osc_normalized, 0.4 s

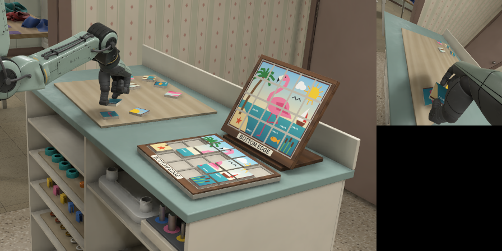R 377 377 58, -1 1 -100, 40 92 1, 27, tips 22 25 130, 22 87 131, 8 54 77, -14 52 68. Base. Camera 377 -1286 611, 14 93 -35, 99 -12 7

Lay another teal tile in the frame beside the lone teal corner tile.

[0.297, -0.611, 0.001, -0.004, -0.003, -0.372, 0.80, 0.000, 0.000, 0.000, 0.000, 0.000, 0.000, 0.000, 0.000, 0.000, 0.000, 0.000, 0.000, 0.000, 0.000, 0.000]
